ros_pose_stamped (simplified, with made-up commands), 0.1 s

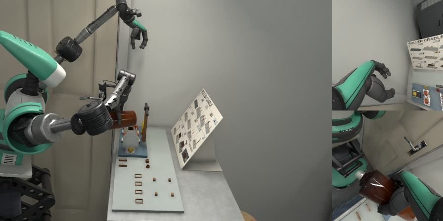R 429 -94 1040, 2 -26 -96, -14 95 -26, 73, tips 15 4 125, 20 95 127, 4 88 125, -12 90 122, -28 92 108. L 592 139 1331, 0 0 -100, -93 -37 0, 37, tips 15 -21 124, 24 -73 125, 6 -73 125, -10 -40 66, -22 -39 59. Base. Camera 31 -1465 1648, 40 85 -35, 92 -39 10
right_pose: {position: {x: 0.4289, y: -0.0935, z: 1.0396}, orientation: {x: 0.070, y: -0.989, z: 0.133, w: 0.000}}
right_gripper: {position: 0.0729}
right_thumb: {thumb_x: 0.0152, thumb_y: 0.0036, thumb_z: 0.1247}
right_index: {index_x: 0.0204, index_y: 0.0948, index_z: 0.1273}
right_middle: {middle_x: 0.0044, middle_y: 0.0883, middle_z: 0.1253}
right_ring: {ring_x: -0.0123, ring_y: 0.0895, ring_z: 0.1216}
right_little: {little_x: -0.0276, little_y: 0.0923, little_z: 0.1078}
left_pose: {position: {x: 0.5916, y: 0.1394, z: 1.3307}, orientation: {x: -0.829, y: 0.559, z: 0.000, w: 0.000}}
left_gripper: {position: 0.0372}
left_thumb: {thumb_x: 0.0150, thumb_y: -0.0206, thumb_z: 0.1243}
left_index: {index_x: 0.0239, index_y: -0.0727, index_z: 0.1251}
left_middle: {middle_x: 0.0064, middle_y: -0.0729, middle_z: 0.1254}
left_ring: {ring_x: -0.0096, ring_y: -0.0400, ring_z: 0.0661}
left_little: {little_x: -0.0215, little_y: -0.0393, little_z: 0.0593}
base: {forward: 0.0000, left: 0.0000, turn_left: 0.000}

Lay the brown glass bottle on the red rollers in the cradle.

right_pose: {position: {x: 0.4279, y: -0.0700, z: 1.0403}, orientation: {x: 0.151, y: -0.979, z: 0.133, w: -0.011}}
right_gripper: {position: 0.0581}
right_thumb: {thumb_x: 0.0185, thumb_y: 0.0511, thumb_z: 0.1148}
right_index: {index_x: 0.0198, index_y: 0.0761, index_z: 0.1293}
right_middle: {middle_x: 0.0048, middle_y: 0.0733, middle_z: 0.1233}
right_ring: {ring_x: -0.0120, ring_y: 0.0866, ring_z: 0.1216}
left_pose: {position: {x: 0.5913, y: 0.1396, z: 1.3305}, orientation: {x: -0.829, y: 0.559, z: -0.001, w: 0.000}}
left_gripper: {position: 0.0373}
left_thumb: {thumb_x: 0.0157, thumb_y: -0.0210, thumb_z: 0.1243}
left_index: {index_x: 0.0238, index_y: -0.0729, index_z: 0.1250}
left_ring: {ring_x: -0.0097, ring_y: -0.0400, ring_z: 0.0662}
left_little: {little_x: -0.0213, little_y: -0.0393, little_z: 0.0593}
